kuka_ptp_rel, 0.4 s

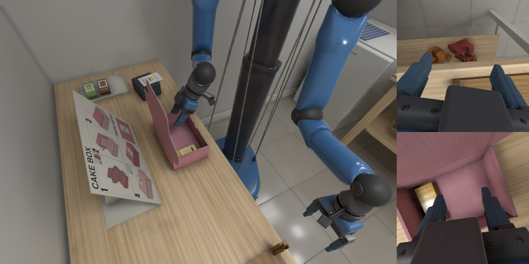R joints -31 -17 134 -29 -109 64, 343 -173 145, 30 -34 -89, -70 -71 4, 57. L joints 32 8 102 5 -102 104, 453 429 93, 17 0 -99, 69 71 12, 94. Torso joints 778. Base. Camera 794 173 745, -56 -30 -77, -51 86 4

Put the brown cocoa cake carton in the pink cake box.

R: PTP_REL {A1 8.64, A2 -8.25, A3 4.96, A4 -6.89, A5 0.06, A6 1.43}
